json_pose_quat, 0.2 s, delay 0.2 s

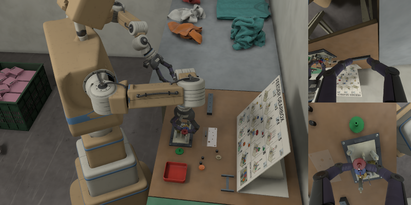R 357 -181 34, 0 0 -100, -72 69 0, 28, tips 0 -23 131, 0 21 131. L 409 113 108, 46 -46 -76, 71 71 0, 35, tips 0 26 146, 0 -25 147. Base. Camera -66 -1200 1196, 21 72 -66, 94 -33 -7
{"right": {"position": [0.357, -0.181, 0.034], "rotation": [0.001, 0.391, -0.920, 0.001], "gripper": 0.028, "thumb": [0.000, -0.023, 0.131], "index": [0.000, 0.021, 0.131]}, "left": {"position": [0.409, 0.113, 0.108], "rotation": [0.319, 0.360, 0.867, -0.131], "gripper": 0.035, "thumb": [0.000, 0.026, 0.146], "index": [0.000, -0.025, 0.147]}, "base": [0.000, 0.000, 0.000]}

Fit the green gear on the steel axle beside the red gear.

{"right": {"position": [0.357, -0.181, 0.049], "thumb": [0.000, -0.022, 0.130], "index": [0.000, 0.022, 0.131]}, "left": {"gripper": 0.034}}
